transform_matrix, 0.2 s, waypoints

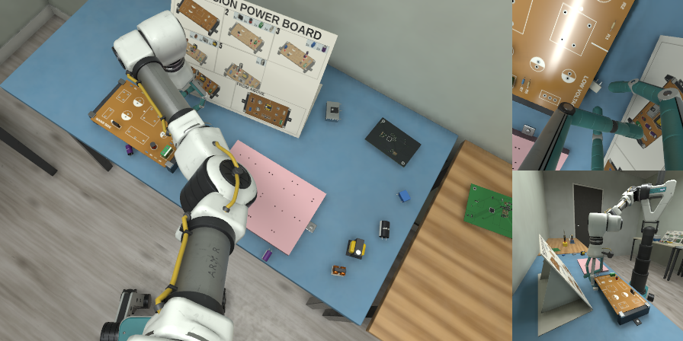R 682 -126 51, 0 0 -100, 80 -59 0, 55, tips 0 54 154, 21 12 199, -21 12 200. Base. Camera 160 -290 983, 34 -3 -94, -1 -100 3
matrix: 0.594 0.805 -0.001 0.682 0.805 -0.594 0.002 -0.126 0.001 -0.002 -1.000 0.051; gripper: 0.055; thumb: 0.000 0.054 0.154; index: 0.021 0.012 0.199; middle: -0.021 0.012 0.200
base: 0.000 0.000 0.000

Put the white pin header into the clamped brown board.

matrix: 0.590 0.807 -0.003 0.673 0.807 -0.590 -0.001 -0.119 -0.003 -0.002 -1.000 0.021; gripper: 0.056; middle: -0.022 0.012 0.199
